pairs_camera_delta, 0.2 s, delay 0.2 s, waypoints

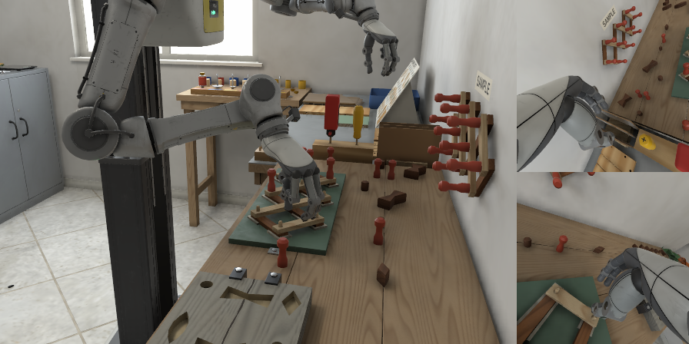R 79 71 916, 1 95 31, 57 25 -78, 42, tips 14 21 134, 26 80 136, 7 79 135, -11 44 70. L 359 -308 1406, 0 95 33, -60 -26 76, 46, tips 13 -20 134, 26 -82 135, 6 -81 135, -11 -43 71. Camera 1275, 0 -95 -33

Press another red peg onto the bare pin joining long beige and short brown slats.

R: position x=-33 y=+21 z=-77 rotation rx=+0.9 ry=-2.1 rz=-0.3 grip=+1 thumb thumb_x=+0 thumb_y=+0 thumb_z=+0 index index_x=+0 index_y=+0 index_z=+0 middle middle_x=+0 middle_y=-1 middle_z=+0 ring ring_x=+0 ring_y=-1 ring_z=+1 | L: position x=+0 y=+0 z=-1 rotation rx=+0.2 ry=+0.0 rz=-0.1 grip=+1 thumb thumb_x=+0 thumb_y=+0 thumb_z=+0 index index_x=+0 index_y=+0 index_z=+0 middle middle_x=+0 middle_y=+0 middle_z=+0 ring ring_x=+0 ring_y=+0 ring_z=-1
